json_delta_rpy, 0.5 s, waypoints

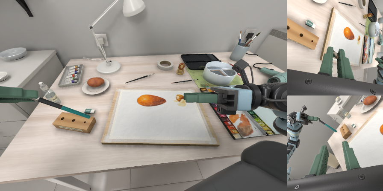R 397 -233 200, 47 87 -15, 66 -47 -59, 30. L 527 166 228, 31 -70 -65, -28 -72 64, 10. Base. Head -21 45. Camera 229 -29 437, 66 -25 -71, -36 -93 0

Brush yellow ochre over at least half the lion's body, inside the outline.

{"right": {"position": {"x": 6.5, "y": 85.9, "z": 2.4}, "rotation": {"roll": 11.3, "pitch": 9.9, "yaw": 8.6}}, "left": {"position": {"x": -32.2, "y": -7.1, "z": 3.2}, "rotation": {"roll": -17.1, "pitch": 2.9, "yaw": -0.8}, "grip": 0.00}, "base": {"forward": 0.0, "left": 0.1, "turn_left": 0.0}}
